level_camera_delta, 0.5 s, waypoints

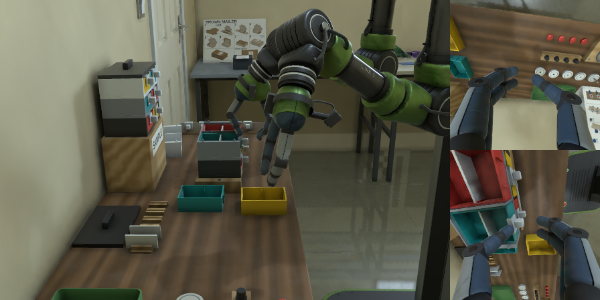R 53 396 1194, -8 100 1, 99 8 -10, 36, tips 0 -27 145, 12 27 146, -12 26 146. L 72 326 762, -25 97 2, -4 1 -100, 21, tips 0 20 145, 12 -19 147, -12 -19 147. Base. Camera 542, -1 35 94, 100 3 0

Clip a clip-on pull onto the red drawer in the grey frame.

R502466587500537499500t500500501i500499500m500500500 L499500500500500500501t500500499i500501500m500500500 B500500500
